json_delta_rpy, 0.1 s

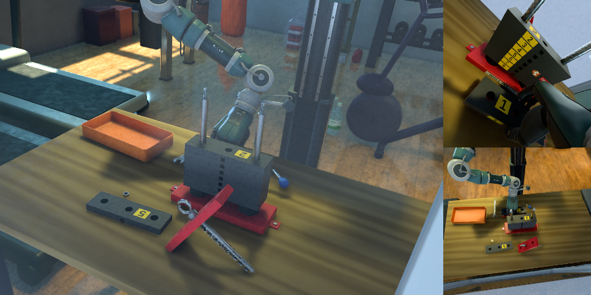R 358 -89 851, -1 -10 -100, 100 -9 0, 48, tips 16 15 124, 21 77 125, 4 80 126, -12 82 122, -28 74 109. Base. Camera 1184 241 1395, -80 -35 -49, -44 90 7

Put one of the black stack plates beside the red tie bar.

{"arm": {"position": {"x": 0.2, "y": -0.4, "z": -7.8}, "grip": 0.35}}
